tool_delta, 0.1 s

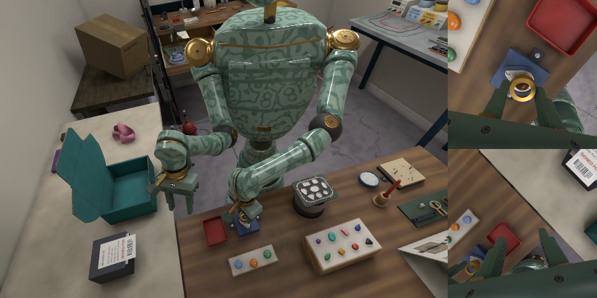R -179 579 295, -7 94 -32, -97 2 25, 50. L 15 703 321, -1 100 1, -59 -2 81, 40. Base. Camera 769, -6 74 67, 100 8 0

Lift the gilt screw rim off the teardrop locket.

R500500500 L497498493501501501488 B500500500
